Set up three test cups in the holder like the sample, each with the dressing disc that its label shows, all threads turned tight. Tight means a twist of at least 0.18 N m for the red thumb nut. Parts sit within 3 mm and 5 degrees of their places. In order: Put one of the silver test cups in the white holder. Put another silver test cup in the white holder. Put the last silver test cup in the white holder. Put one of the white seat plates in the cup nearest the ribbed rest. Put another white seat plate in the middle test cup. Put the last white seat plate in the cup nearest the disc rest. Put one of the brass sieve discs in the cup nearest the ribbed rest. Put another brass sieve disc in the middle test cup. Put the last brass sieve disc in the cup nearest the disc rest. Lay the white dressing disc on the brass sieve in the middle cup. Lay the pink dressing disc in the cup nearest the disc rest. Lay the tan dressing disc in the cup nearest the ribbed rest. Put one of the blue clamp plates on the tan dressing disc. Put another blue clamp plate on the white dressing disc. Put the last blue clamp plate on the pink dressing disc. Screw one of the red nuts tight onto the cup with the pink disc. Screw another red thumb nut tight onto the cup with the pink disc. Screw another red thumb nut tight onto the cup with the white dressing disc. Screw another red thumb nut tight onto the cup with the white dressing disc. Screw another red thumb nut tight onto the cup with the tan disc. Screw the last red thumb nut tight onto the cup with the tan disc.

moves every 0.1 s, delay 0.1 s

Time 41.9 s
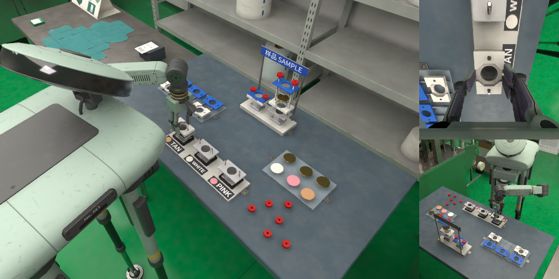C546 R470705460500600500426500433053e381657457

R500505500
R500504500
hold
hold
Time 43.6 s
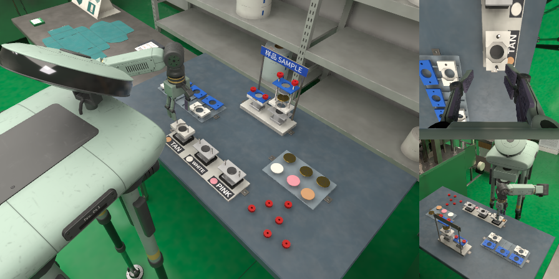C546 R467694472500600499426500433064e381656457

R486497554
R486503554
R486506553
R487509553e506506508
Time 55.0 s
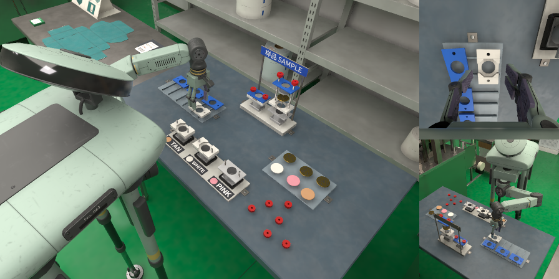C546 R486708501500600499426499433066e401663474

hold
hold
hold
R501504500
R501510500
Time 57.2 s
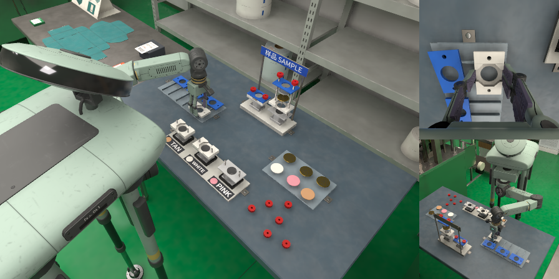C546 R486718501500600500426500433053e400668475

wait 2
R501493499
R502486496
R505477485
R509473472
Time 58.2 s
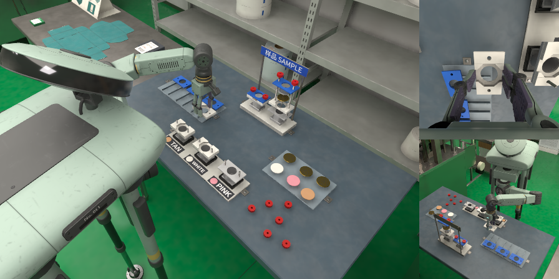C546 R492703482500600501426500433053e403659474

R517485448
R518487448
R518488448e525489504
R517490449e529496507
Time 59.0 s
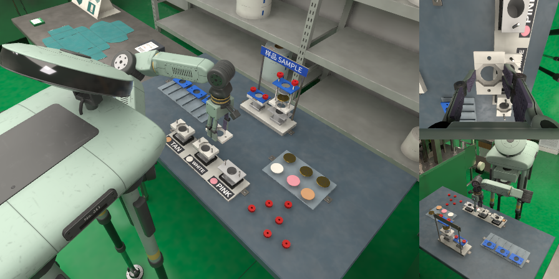C546 R507693438500600500426500433053e425650476

R518499448e551499500
R518502450e553501498
R516506455e552508498
R513511464e543509497
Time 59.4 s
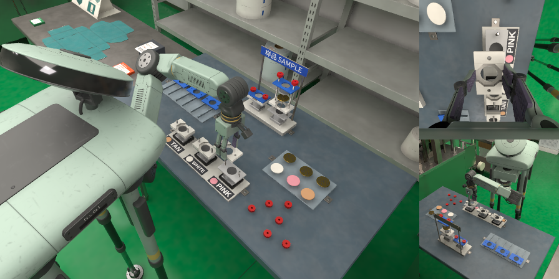C546 R514693416499600500426500433053e447649476

R507513478e525507498
R503512491
R501507498
hold
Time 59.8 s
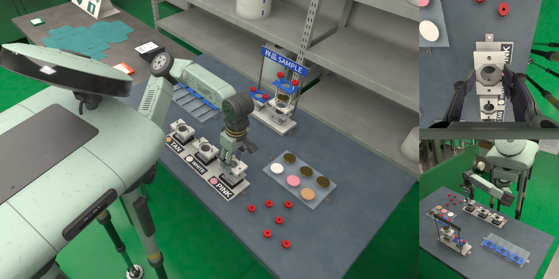C546 R517698408500600500426500433053e459651475

R500500500
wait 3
R500501500
R500503500
R500505500
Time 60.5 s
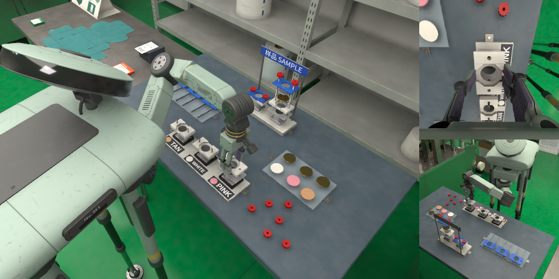C546 R517699408500600500426500433053e459652476

R500505500
R500505500
R500505500
R500505500
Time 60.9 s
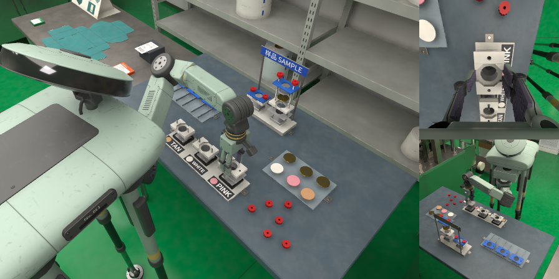C546 R517701408500600500426500433053e460652476

R500505500
R500505500
R500505500
R500505500
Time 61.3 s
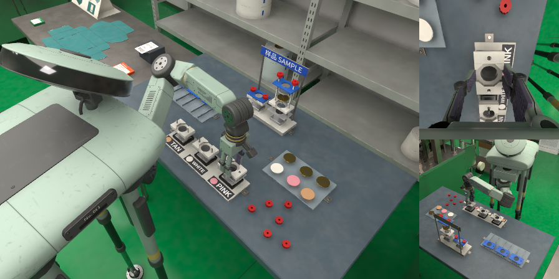C546 R517703408500600500426500433053e460653476

R500505500
R500505500
R500505500
R500505500
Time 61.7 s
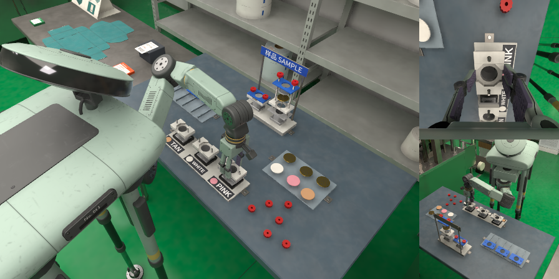C546 R517705408500600500426500433053e460654477

R500503500
R500502500
hold
R500501500500500500510
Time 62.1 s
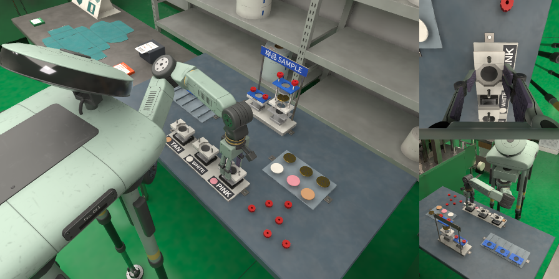C546 R517707408500600500426500433053e460655477

R500500500
hold
hold
hold
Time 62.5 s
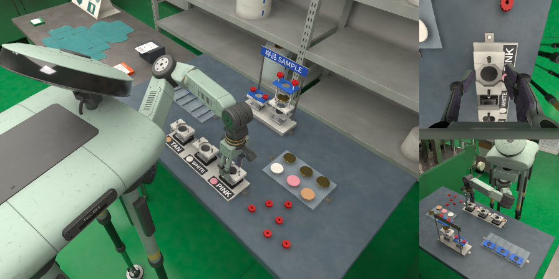C546 R517707408500600500426500433063e460655477

hold
R500493500
R503486501500500500492
R512476501
R523471502
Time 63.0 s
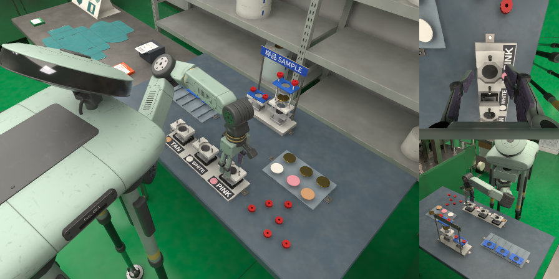C546 R518703408500600500426500433063e460653476

R536475503
R547484505
R552495506
R554502505
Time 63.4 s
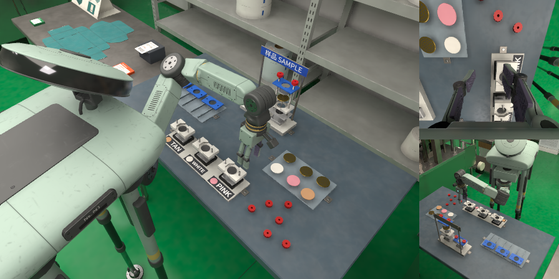C546 R535693410499600499426499433055e469649471

R553507505
R553511506
R554515506
R553517505
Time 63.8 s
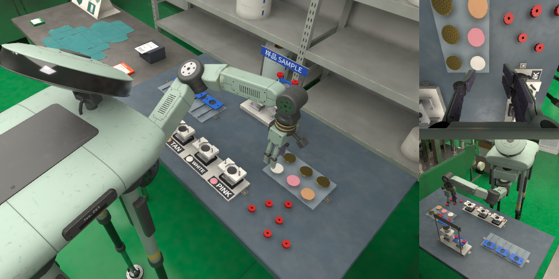C546 R558696412499600499426499433055e484651465

R550519505
R548520505
R543520505
R535520504
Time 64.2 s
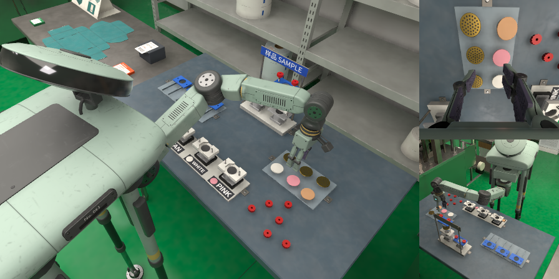C546 R579704414499600499426498433055e498657456

R522516502
R512512501
R506507501
hold
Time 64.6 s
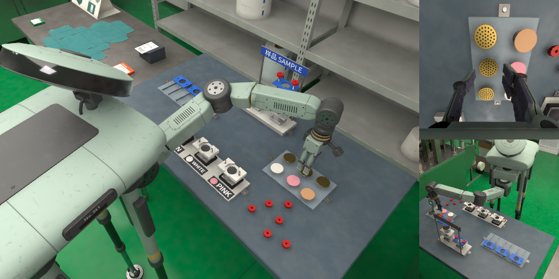C546 R587710415499600500426499433055e505661451

R500501500
hold
hold
R500504500
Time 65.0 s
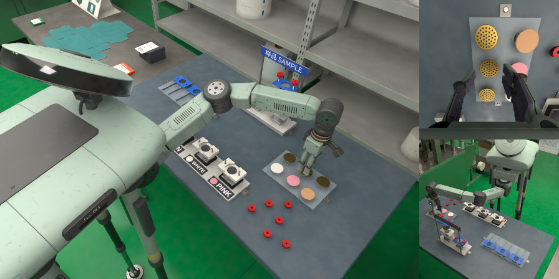C546 R587710415500600500426500433055e505662451

R499509500
R499514500
R500515500
R500513500
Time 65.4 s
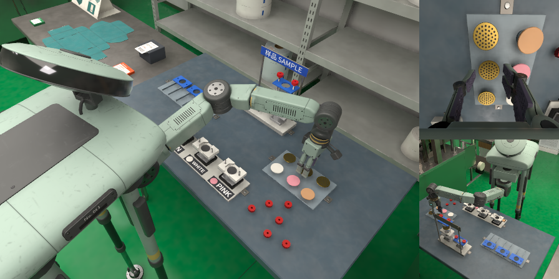C546 R587714415500600500426500433055e505663452

R500509500
R500504500
hold
R500500500500500500488
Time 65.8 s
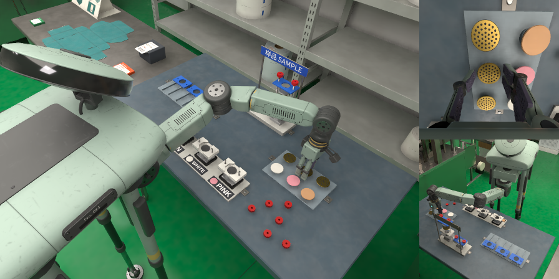C546 R587718415500600500426500433056e505665452

hold
hold
hold
hold
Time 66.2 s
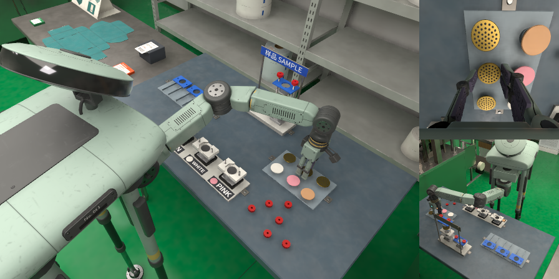C546 R587718415500600500426500433047e505665452

hold
R499494500500500500496
R497486501
R486478505
R474473510
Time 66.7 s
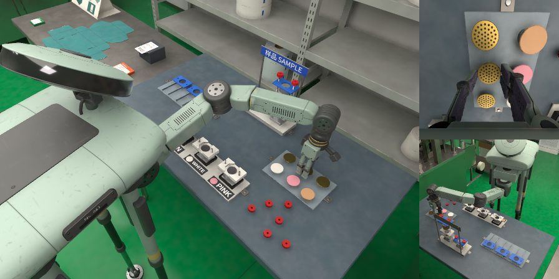C546 R586715415500600500426500433047e505664452

R463472515499500501500
R458475517498500502500
R454479518498500503500
R452481519
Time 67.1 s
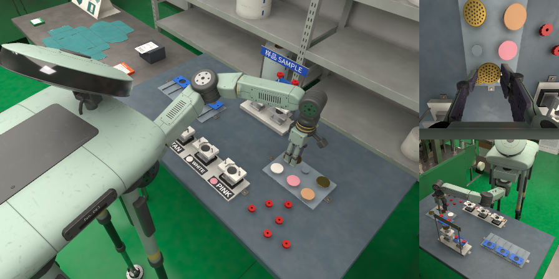C546 R572704421500600499426499433047e493657461

R451483519499500502500
R451485519498500503500
R450486520
R450487520498500503500
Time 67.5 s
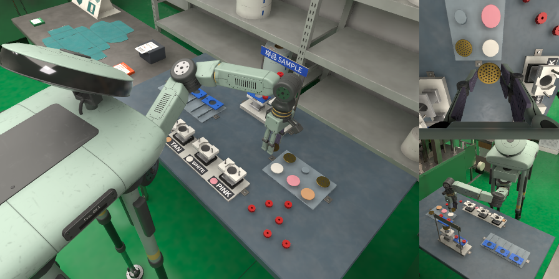C546 R552697429497600497426496433047e475654471

R450488519
R450490520499500502500
R449491520499500503500
R449492520498500503500
